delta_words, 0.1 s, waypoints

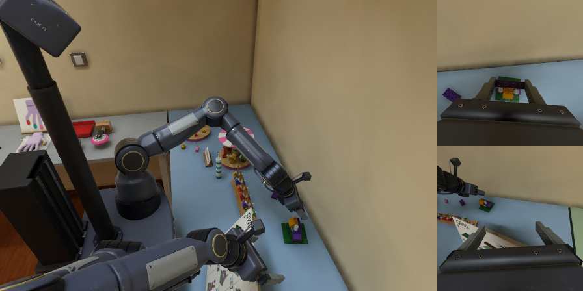R 113 649 374, 64 71 30, 42 0 -91, 110. L 312 829 675, 57 82 -1, -1 0 -100, 63. Base. Camera 987, -1 61 79, 100 1 0

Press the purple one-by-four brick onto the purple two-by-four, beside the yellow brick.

R left 1 away 1 L right 4 down 30 near 1 cw 2 close 10 B500500500
